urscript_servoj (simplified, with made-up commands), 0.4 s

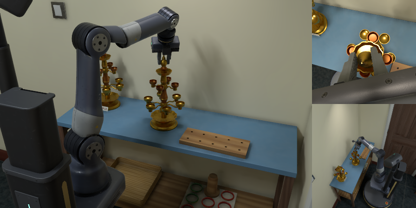R joints 26 16 66 21 82 -54, 514 -131 314, 38 21 -90, 48 -88 0, 27. Torso joints 329. Base. Camera -704 -574 774, 83 33 -46, 36 -93 -1
servoj([0.4476, 0.2826, 1.1594, 0.3595, 1.4390, -0.9486])
rq_move(191)
set_torso([0.329])
set_base([0.000, 0.000, 0.0000])

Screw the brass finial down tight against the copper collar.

servoj([0.4482, 0.2814, 1.1631, 0.3573, 1.4392, -0.9495])
rq_move(156)
set_base([0.000, 0.000, 0.0002])
